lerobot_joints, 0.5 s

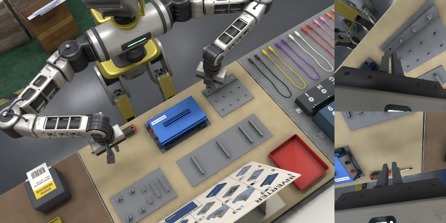R joints 91 64 -84 122 -86 96 -125, 368 -250 120, 0 0 -100, 5 -100 0, 11. L joints 96 65 -105 140 -95 82 22, 289 212 56, 0 0 -100, 80 60 0, 8. Torso joints 341. Base. Camera 835 -209 1155, -43 17 -89, 48 87 -7
{"right_j1.pos": 90.7, "right_j2.pos": 64.2, "right_j3.pos": -83.7, "right_j4.pos": 121.5, "right_j5.pos": -86.1, "right_j6.pos": 95.7, "right_j7.pos": -125.1, "right_grip.pos": 10, "left_j1.pos": 96.3, "left_j2.pos": 64.8, "left_j3.pos": -104.5, "left_j4.pos": 139.6, "left_j5.pos": -95.1, "left_j6.pos": 81.9, "left_j7.pos": 21.6, "left_grip.pos": 7, "t1.pos": 340.9, "forward.pos": 0.0, "left.pos": 0.0, "turn_left.pos": 0.0}

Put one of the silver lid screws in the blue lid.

{"right_j1.pos": 90.7, "right_j2.pos": 64.2, "right_j3.pos": -83.6, "right_j4.pos": 121.6, "right_j5.pos": -86.0, "right_j6.pos": 95.7, "right_j7.pos": -125.1, "right_grip.pos": 10, "left_j1.pos": 103.9, "left_j2.pos": 51.8, "left_j3.pos": -100.0, "left_j4.pos": 135.9, "left_j5.pos": -83.3, "left_j6.pos": 84.2, "left_j7.pos": 39.4, "left_grip.pos": 0, "t1.pos": 340.7, "forward.pos": 0.0, "left.pos": 0.0, "turn_left.pos": 0.0}
